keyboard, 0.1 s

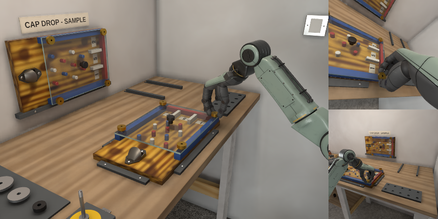R 183 392 913, -1 100 0, -59 0 81, 17, tips 14 36 148, 31 71 149, 8 73 149, -13 50 69. Base. Camera 455, 0 39 92, 100 0 0

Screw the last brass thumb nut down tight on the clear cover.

> e3 x15 index -1 -1 -1
